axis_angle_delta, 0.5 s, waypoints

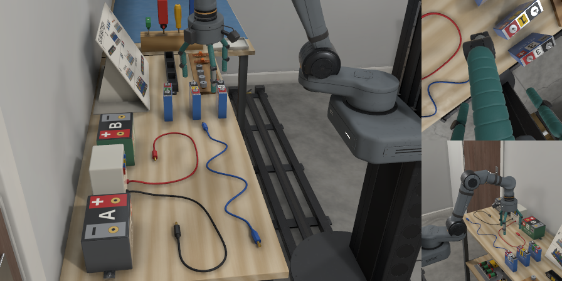R 511 -154 181, -4 -10 -99, 12 -99 9, 127. Base. Camera 666 1132 777, -11 -84 -53, -99 12 1

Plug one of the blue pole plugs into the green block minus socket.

position: -0.1 1.7 -3.6; rotation: -0.63 0.31 0.71 22.4; gripper: 6.9
